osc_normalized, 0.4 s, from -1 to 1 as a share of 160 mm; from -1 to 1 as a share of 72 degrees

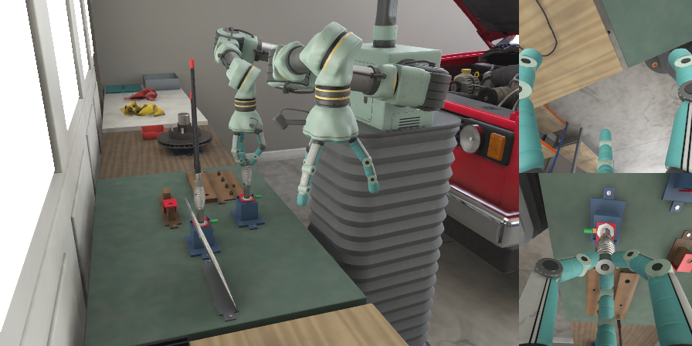R 429 -54 188, 0 0 -100, 88 -48 0, 15, tips 0 -16 146, 14 8 146, -12 9 146. L 444 443 303, 0 0 -100, 0 -100 0, 142, tips 0 82 147, 71 -41 147, -71 -41 147. Base. Camera 840 1120 617, -34 -87 -35, -93 36 0

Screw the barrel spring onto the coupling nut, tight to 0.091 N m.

[0.005, 0.000, 0.000, -0.003, 0.001, -0.679, 1.00, 0.000, 0.010, -0.007, -0.014, -0.006, -0.010, 0.011, -0.011, -0.007, 0.000, 0.000, 0.000, 0.000, 0.000, 0.000, -1.00, 0.000, 0.000, 0.000, 0.000, 0.000, 0.000, 0.000, 0.000, 0.000, 0.000, 0.000, 0.000]
